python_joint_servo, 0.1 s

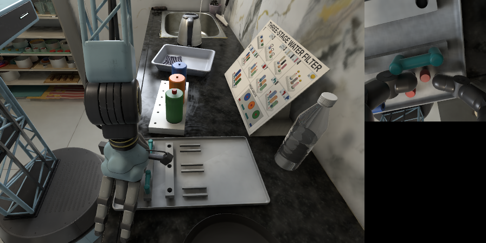R joints 6 58 -35 114 67 30 18, 534 -342 19, -1 -4 -100, -31 -95 4, 19, tips 0 -23 157, 30 124 157, 0 20 161, -30 124 157. Torso joints 626. Base. Camera 618 -618 516, 9 72 -69, 99 -10 3
arm.servo_j([0.106, 1.018, -0.615, 1.984, 1.168, 0.520, 0.315])
arm.gripper.move(0.019)
arm.move_thumb(0.000, -0.023, 0.157)
arm.move_index(0.030, 0.124, 0.157)
arm.move_middle(0.000, 0.020, 0.161)
arm.move_ring(-0.030, 0.124, 0.157)
torso.move(0.626)
base.move(0.000, 0.000, 0.000)

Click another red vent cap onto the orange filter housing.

arm.servo_j([0.111, 1.021, -0.606, 1.984, 1.178, 0.511, 0.306])
